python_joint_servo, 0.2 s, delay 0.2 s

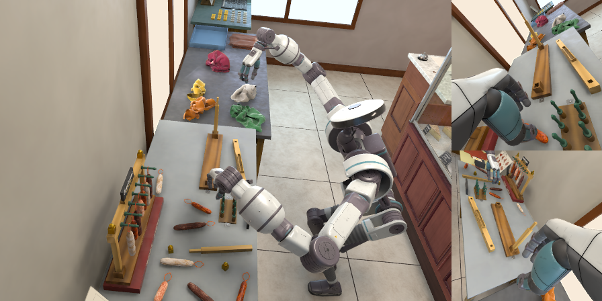R joints -23 107 95 92 115 -90 -19, 657 -454 345, 0 0 -100, 70 72 0, 37, tips 22 29 153, 30 87 155, 6 86 154. L joints 116 60 -59 95 109 -72 -34, 778 284 147, 10 -11 -99, -40 91 -14, 41, tips 21 -27 153, 30 -89 155, 6 -89 154. Torso joints 275. Base. Camera 758 1468 1332, 0 -78 -62, -100 -6 8
right.servo_j([-0.393, 1.861, 1.659, 1.607, 2.015, -1.562, -0.330])
right.gripper.move(0.037)
right.move_thumb(0.022, 0.029, 0.153)
right.move_index(0.030, 0.087, 0.155)
right.move_middle(0.006, 0.086, 0.154)
left.servo_j([2.022, 1.052, -1.037, 1.656, 1.895, -1.262, -0.590])
left.gripper.move(0.041)
left.move_thumb(0.021, -0.027, 0.153)
left.move_index(0.030, -0.089, 0.155)
left.move_middle(0.006, -0.089, 0.154)
torso.move(0.275)
base.move(0.000, 0.000, 0.000)

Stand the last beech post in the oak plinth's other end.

right.servo_j([-0.393, 1.862, 1.659, 1.607, 2.015, -1.563, -0.330])
left.servo_j([2.005, 1.110, -1.031, 1.520, 1.985, -1.422, -0.847])
left.move_thumb(0.022, -0.027, 0.153)
left.move_middle(0.006, -0.089, 0.155)
